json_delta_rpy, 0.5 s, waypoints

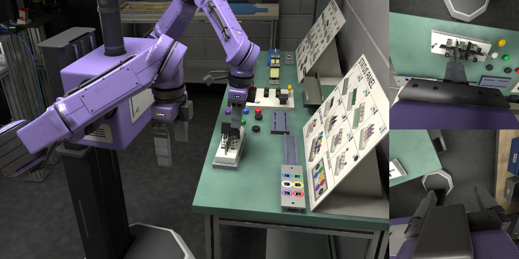R 361 -340 202, 0 0 -100, 0 -100 0, 94. L 435 -36 113, -7 0 -100, -7 100 0, 2. Camera 662 -1039 672, -29 82 -49, 95 31 -4

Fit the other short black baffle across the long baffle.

{"right": {"position": {"x": 0.1, "y": 0.0, "z": 0.2}}, "left": {"position": {"x": 0.4, "y": -0.2, "z": -12.0}, "grip": 0.00}}
